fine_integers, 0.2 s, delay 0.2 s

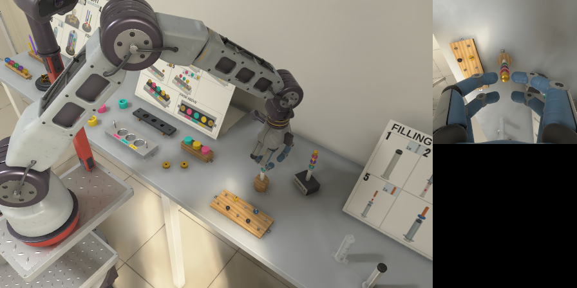R 670 499 939, 0 1 -100, 16 99 1, 20, tips 18 -18 131, 18 18 131, -18 18 131, -18 -17 131. Camera 965 -155 1697, -43 57 -71, 79 62 2
66965,49851,93871,-2586,-31299,-119,1976,1841,-1763,13071,1842,1812,13107,-1842,1769,13054,-1842,-1716,13054

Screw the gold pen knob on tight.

66557,51328,93880,11279,-29334,-16,1992,1841,-1813,13068,1842,1846,13100,-1842,1708,13049,-1842,-1740,13067
